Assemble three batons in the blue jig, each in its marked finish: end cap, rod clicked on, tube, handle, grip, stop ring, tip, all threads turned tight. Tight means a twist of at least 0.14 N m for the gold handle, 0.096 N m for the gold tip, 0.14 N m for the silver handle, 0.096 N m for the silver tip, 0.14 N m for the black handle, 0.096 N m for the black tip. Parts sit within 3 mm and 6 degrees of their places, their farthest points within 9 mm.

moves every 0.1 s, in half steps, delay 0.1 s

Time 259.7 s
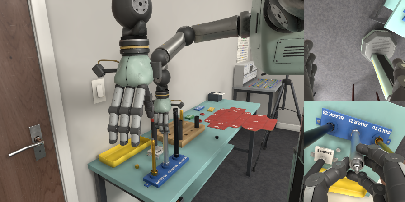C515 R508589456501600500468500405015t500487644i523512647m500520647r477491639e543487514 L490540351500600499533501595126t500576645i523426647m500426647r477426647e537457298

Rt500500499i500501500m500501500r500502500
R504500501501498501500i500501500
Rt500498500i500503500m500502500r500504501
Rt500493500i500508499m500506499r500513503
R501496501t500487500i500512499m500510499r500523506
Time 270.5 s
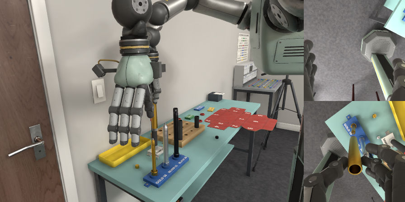C515 R498549439500600500460500592017t500482646i523527646m500517646r477526646e542447494 L490540351500600499533501595126t500576645i523426647m500426647r477426647e537456298

R504500501
R503502500
R500506500501500501500
R499508499
R500510497501500501500
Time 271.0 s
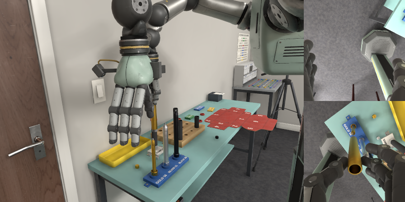C515 R497551439500600501460499592017t500482646i523527646m500517646r477526646e542448493 L490540351500600499533501595126t500576645i523426647m500426647r477426647e537456298

R500512497501500501500
R499514496501500501500
R497514497501500501500
R499512499503500500500
R501510499
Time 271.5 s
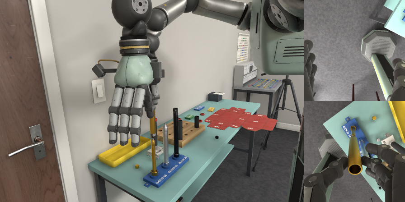C515 R496555438500600503460497592017t500482646i523527646m500517646r477526646e540451489 L490540351500600499533501595126t500576645i523426647m500426647r477426647e537456298

R501506499501500501500
R503502500
R503500500
hold
hold
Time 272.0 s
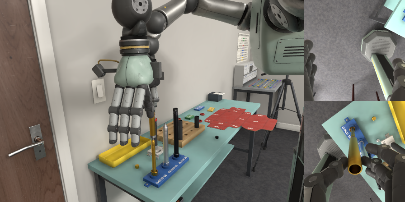C515 R496556437499600503460497592017t500482646i523527646m500517646r477526646e540452488 L490540351500600499533501595126t500576645i523426647m500426647r477426647e537456298

hold
R504500501
R504504501
R503508500
R503510500
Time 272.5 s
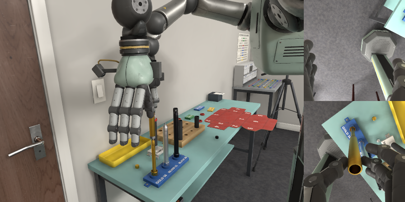C515 R496557437499600503460497592017t500482646i523527646m500517646r477526646e540453488 L490540351500600499533501595126t500576645i523426647m500426647r477426647e537456298

R503512503
R503516503
R503516503
R504516501
R504508501
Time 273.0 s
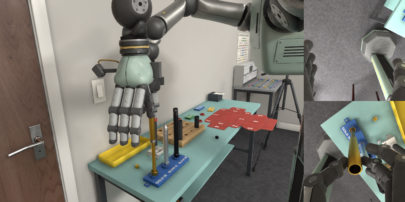C515 R496563437499600503460497592017t500482646i523527646m500517646r477526646e539455488 L490540351500600499533501595126t500576645i523426647m500426647r477426647e537456298

hold
hold
hold
hold
R503506503
